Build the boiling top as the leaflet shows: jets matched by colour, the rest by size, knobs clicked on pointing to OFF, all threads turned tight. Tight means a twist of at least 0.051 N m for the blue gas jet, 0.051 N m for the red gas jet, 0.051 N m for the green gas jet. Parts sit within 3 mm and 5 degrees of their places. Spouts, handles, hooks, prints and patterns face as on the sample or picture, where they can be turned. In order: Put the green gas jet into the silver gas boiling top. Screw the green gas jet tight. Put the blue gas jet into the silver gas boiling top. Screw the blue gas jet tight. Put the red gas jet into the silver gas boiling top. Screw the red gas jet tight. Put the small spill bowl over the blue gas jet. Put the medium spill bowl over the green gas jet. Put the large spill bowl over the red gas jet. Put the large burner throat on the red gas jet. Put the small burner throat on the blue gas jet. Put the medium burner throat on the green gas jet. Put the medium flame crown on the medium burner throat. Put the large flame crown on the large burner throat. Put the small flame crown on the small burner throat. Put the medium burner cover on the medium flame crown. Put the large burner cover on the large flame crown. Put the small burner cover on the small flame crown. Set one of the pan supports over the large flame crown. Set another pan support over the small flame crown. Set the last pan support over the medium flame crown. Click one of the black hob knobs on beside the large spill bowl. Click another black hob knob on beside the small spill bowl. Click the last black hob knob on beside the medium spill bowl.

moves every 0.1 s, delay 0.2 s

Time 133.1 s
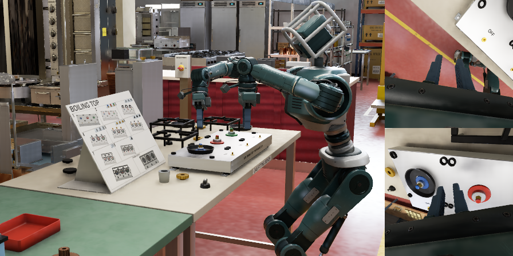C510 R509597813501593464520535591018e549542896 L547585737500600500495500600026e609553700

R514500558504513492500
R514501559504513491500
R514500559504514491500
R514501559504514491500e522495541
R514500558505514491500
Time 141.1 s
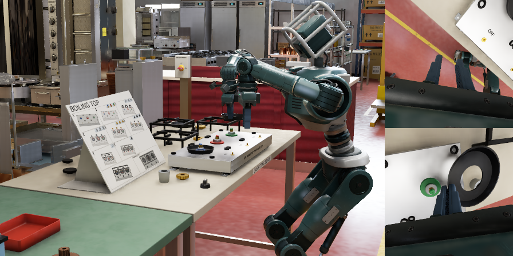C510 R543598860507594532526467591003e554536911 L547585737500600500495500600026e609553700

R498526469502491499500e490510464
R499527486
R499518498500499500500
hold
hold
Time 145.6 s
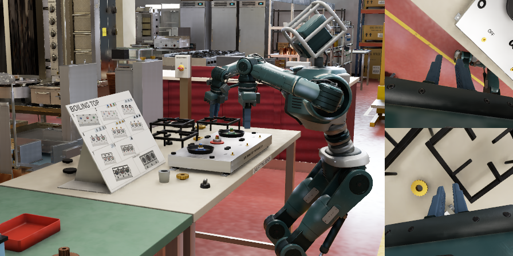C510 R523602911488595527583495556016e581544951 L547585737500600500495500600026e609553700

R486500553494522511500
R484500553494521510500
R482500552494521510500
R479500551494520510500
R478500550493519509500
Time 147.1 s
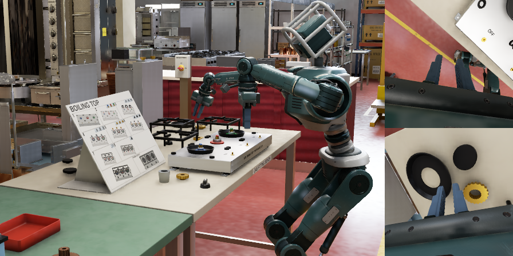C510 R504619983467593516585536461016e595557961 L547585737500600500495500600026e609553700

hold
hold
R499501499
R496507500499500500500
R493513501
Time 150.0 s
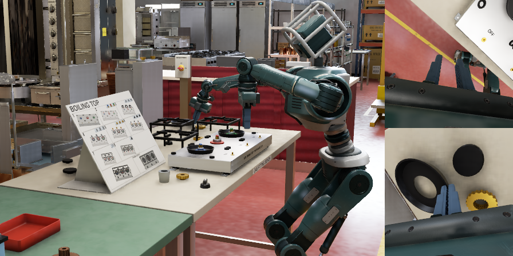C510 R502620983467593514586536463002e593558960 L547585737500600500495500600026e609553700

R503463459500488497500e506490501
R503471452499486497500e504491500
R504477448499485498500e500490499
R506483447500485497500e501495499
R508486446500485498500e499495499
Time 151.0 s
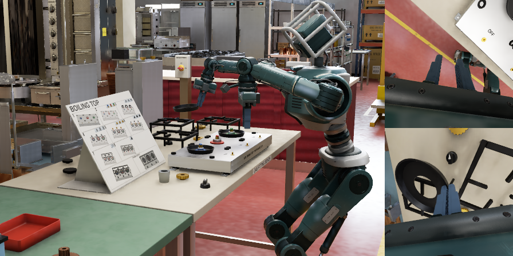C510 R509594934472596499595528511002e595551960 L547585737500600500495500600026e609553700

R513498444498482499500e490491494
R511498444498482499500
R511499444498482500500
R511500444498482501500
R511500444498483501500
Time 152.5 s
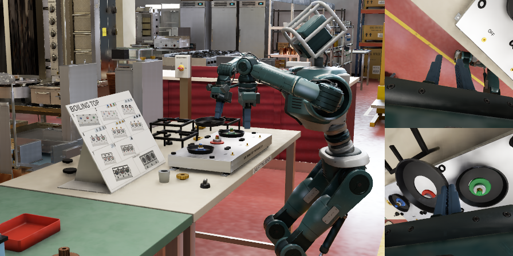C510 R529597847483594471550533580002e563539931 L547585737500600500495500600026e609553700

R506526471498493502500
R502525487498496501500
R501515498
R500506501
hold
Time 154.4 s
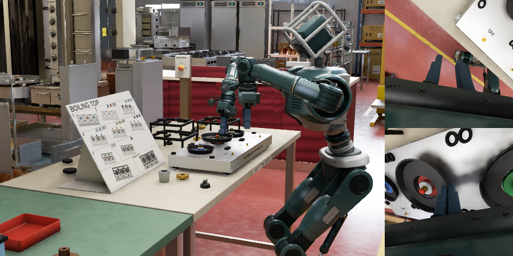C510 R532610831484592465537539584002e556545922 L547585737500600500495500600026e609553700

R500504500
R500505500
R500504500
R500504500
R500504500
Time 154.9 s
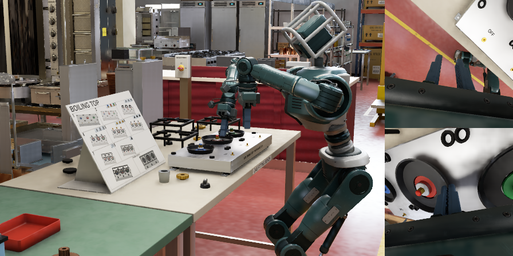C510 R532612831485592464537539584002e555546922 L547585737500600500495500600026e609553700

R501503500
R500500500
hold
hold
hold
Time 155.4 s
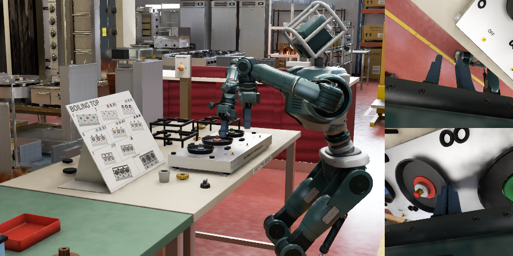C510 R532613831485592464537539584002e555546922 L547585737500600500495500600026e609553700

hold
hold
R500500500500500500513
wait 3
R501495500
R501482501
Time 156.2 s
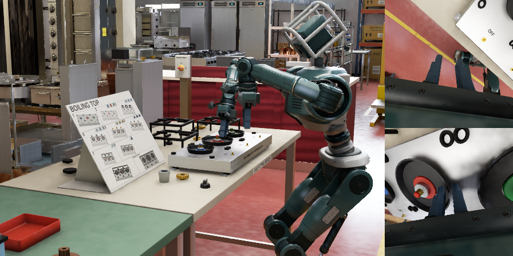C510 R532613831485592464537539584015e555546922 L547585737500600500495500600026e609553700

R505472507501499498500
R514469522504497496500
R524474536506496494540
R530482545506495493540
R533491549507494491540
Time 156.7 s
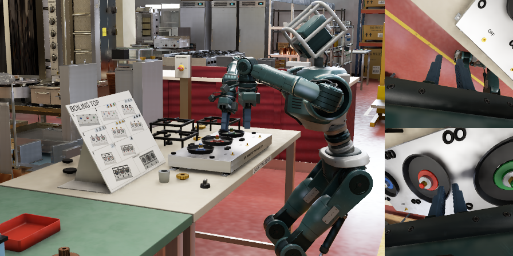C510 R536602837489594467536534587015e561541929 L547585737500600500495500600026e609553700

R534496551508493490540
R535499551508492490535e529504531
R535501551508492490500e531505531
R535505551508493489500
R534509551507493489500
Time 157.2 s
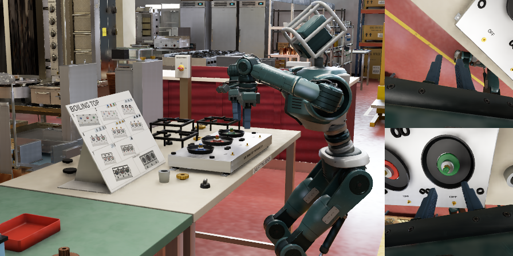C510 R553598862506598479530518594057e576543946 L547585737500600500495500600026e609553700

R533515548506493489500
R530524543506494491500
R524530534505495492500
R514529521504497494500
R507522510502498496500
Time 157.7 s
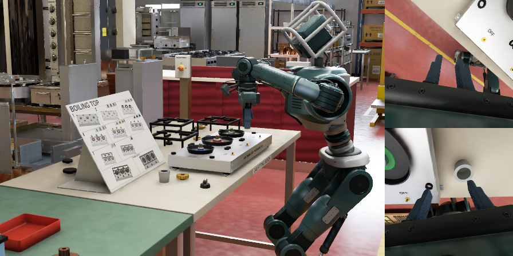C510 R570606886525597491520504598069e592553959 L547585737500600500495500600026e609553700

R502512503
hold
hold
R501507499
R503514499500500501500
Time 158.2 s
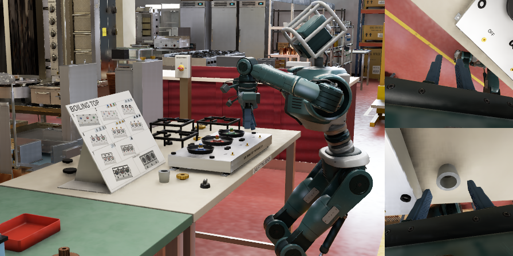C510 R572614890529595494518501598069e592555959 L547585737500600500495500600026e609553700

R505519499
R505519499
R504515500
R502509500
R501505500
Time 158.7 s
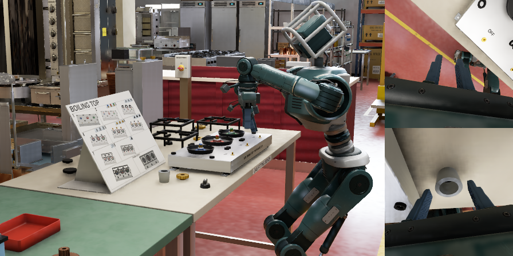C510 R574621890529596494518501598069e592558959 L547585737500600500495500600026e609553700

hold
hold
R500499500500500500460
R500499500500500500460
R500500500500500500460
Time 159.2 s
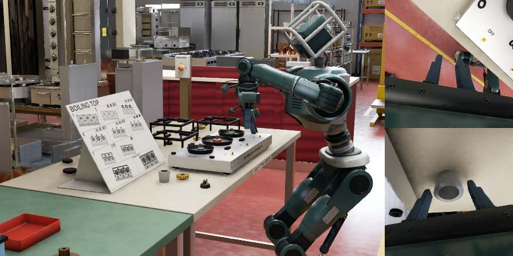C510 R575623890529596494518501598069e592558959 L547585737500600500495500600026e609553700

R500500500500500500460
R500500500500500500490
R500500500500500500490
R500500500500500500490
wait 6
R500501500
hold
hold
R499488500e502493501
R498473498
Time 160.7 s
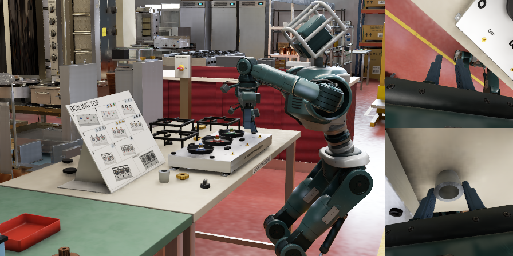C510 R575623890529596494518501598051e592558959 L547585737500600500495500600026e609553700

R496460494
R493454489
R487454481
R482459473
R478469465e464473471
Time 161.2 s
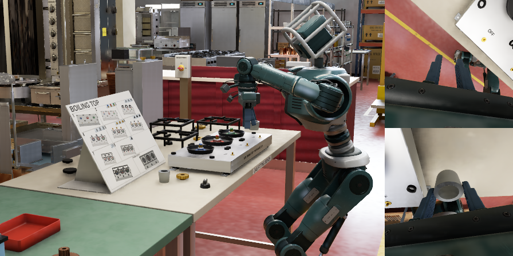C510 R571603886528596494518501598051e588550956 L547585737500600500495500600026e609553700

R475477460500499500500e462474465
R472486457e462480461
R471493456e464486459
R471498455
R471500455
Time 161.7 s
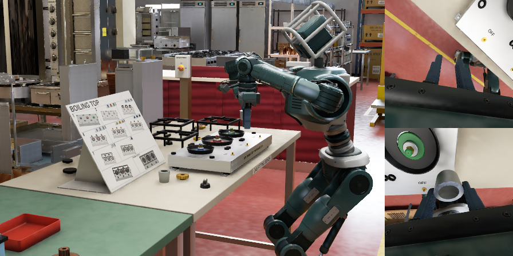C510 R558592865529595495517500599051e568539938 L547585737500600500495500600026e609553700

R471501455
R470500455
R470501455500499501500
R471502456
R471503456
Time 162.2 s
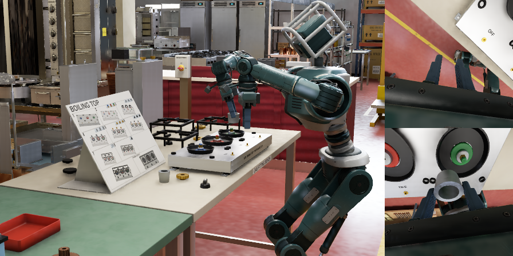C510 R543592841529595495516500599051e554537913 L547585737500600500495500600026e609553700

R470505456
R471510457
R474515462
R483521476
R492524491
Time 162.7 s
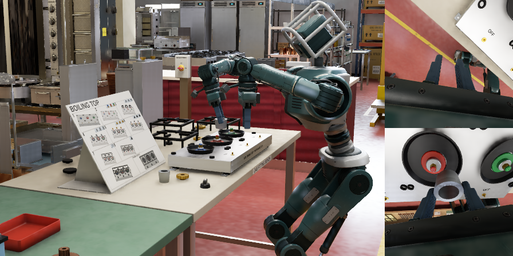C510 R528596818529595495516500599051e548542887 L547585737500600500495500600026e609553700

R497517500
hold
hold
R500500500
hold
R501501500
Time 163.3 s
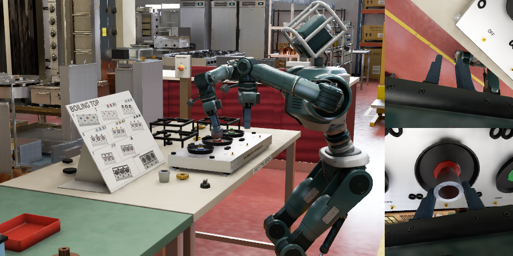C510 R526602816529596495516500599051e548546884 L547585737500600500495500600026e609553700

R501502500499500500500
R501504500
R501505500
R501505500
R500505500
R500505500
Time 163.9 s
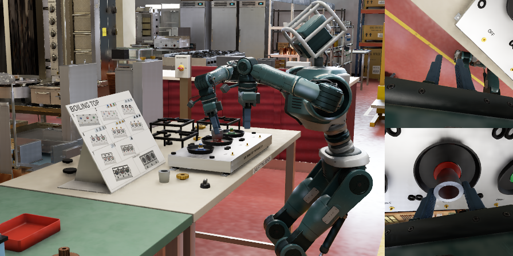C510 R527605816529596494516501599051e547547884 L547585737500600500495500600026e609553700

R500505500
R500504500
R500504500
R500505500
R500505500
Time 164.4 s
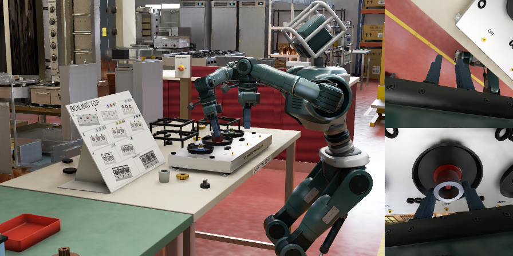C510 R527607816529596494516501599051e547548884 L547585737500600500495500600026e609553700

R500500500
hold
hold
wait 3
R500500500500500500513
hold
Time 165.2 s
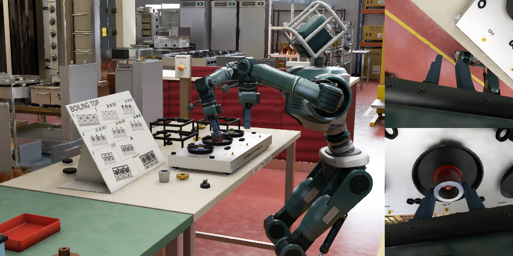C510 R527607816529596494516501599051e547548884 L547585737500600500495500600026e609553700

hold
hold
R500497500 L497500499500500500532
R500486500 L486500497499499502500
R500474502 L473500494499498503500
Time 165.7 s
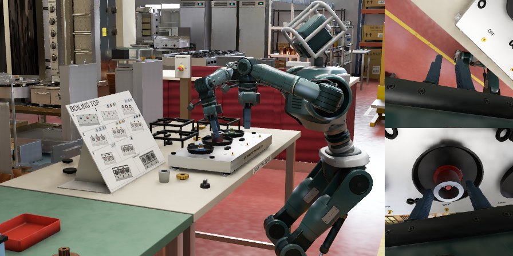C510 R527607816529596494516501599064e547548884 L547585737500600500495500600028e608553700

R501464512500499501500 L460500490498497505500
R502462524500498502500 L452500488498496507500
R503468538500498503500 L448500488497495509500
R505477547500498504500 L446500487497494511500
R506485552500497504500 L445500487497494512500e476494513
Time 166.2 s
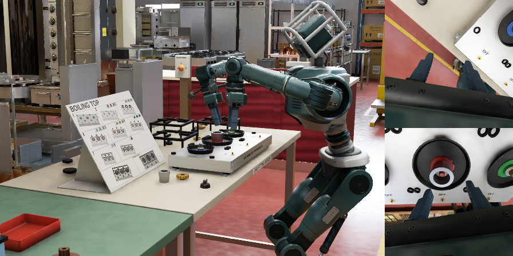C510 R527592823526596495514502599064e549539894 L529585733492600498490502599058e597551704

R506489553501497504500 L445501487497494512500
R506493554501496504500 L446504486497494512500
R506496554501496504500 L447510487497494512500
R506498554500496504500 L450518487497494512500
R505499554501497505500e526502545 L454526489497494512500
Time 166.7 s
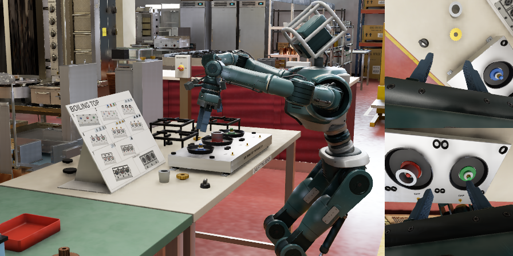C510 R531585853518598496508502600064e558536920 L498587725471595490478503597058e585550712

R505499554501497505500e529503543 L461535490498495512500
R506499554501496505500 L470540492498495511500
R506500554501496504500 L480542494499496510500
R506500554501497504500 L488539497499497508500
R506500554501497504500 L494531498499498505500
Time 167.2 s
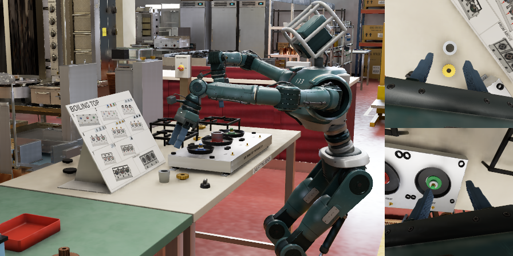C510 R534585879509600498502502600064e573539943 L480602721457589484469502595058e578558716

R506500554501497504500 L498521499500499503500
R506500552501497503500 L499510500500499502500
R506500548501498503500
R505500539501498502500
R504500528e520505510
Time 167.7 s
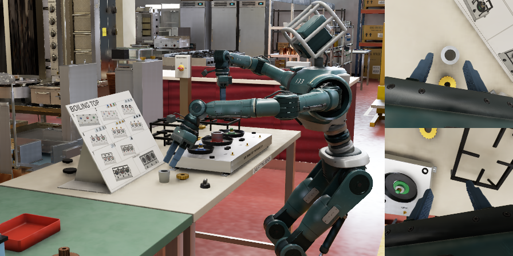C510 R537585907502600499496501600064e591548957 L478614721451585482466500594058e578562715

R502500515e509501504
hold
hold
R499500500500500501500
R500500500
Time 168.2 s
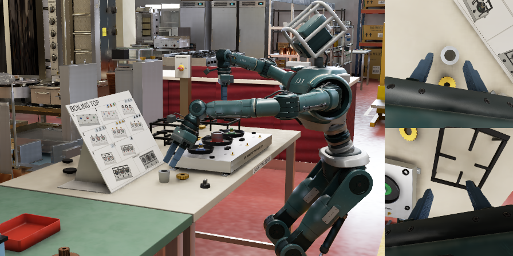C510 R538585917501600500495500600064e596550960 L478614721451585482466500594058e578562715

hold
hold
hold
L501500500
hold
hold
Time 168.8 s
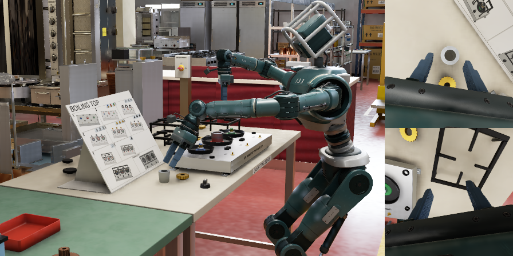C510 R538585917500600500495500600064e596550960 L478614721451585482466500594058e578562715

hold
L495507499
L490514499500501500500
L489518498
L491516498
L494512498
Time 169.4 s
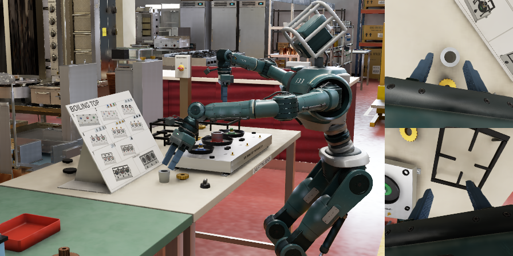C510 R538585917500600500495500600064e596550960 L475618720451585483467500594058e576564718

L496508499
L498504499
hold
hold
L500500500500500501460
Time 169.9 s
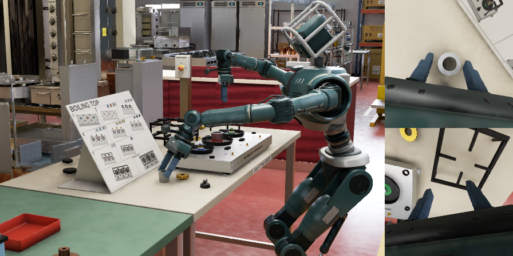C510 R538585917500600500495500600064e596550960 L473623719451585483467500594058e574566719

L500500500500500500460
L500500500500500500460
L500500500500500500460
L500500500500500500490
L500500500500500500490
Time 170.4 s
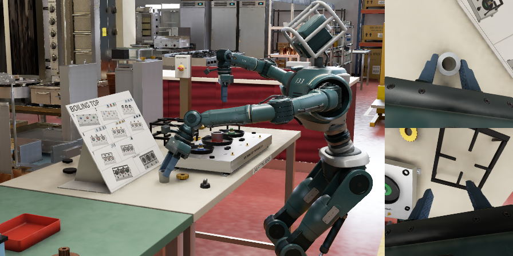C510 R538585917500600500495500600064e596550960 L473623719450585483467500594040e574566719

L500500500500500500490
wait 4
L500487501500502500500
L501473502500503500500
L503459506500506499500
L506454511501509498500e507477495
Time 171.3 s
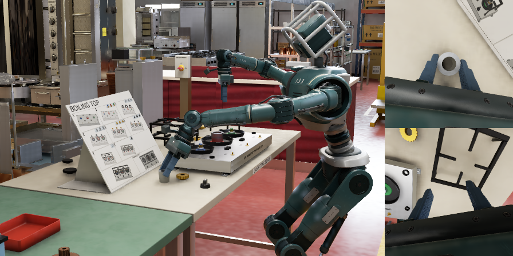C510 R538585917500600500495500600064e596550960 L473620720450585483468500595040e575564718

L510454520501512498500e507478494
L515459528500513498500
L520468536500514499500
L523476541500515499500
L525485544501516500500
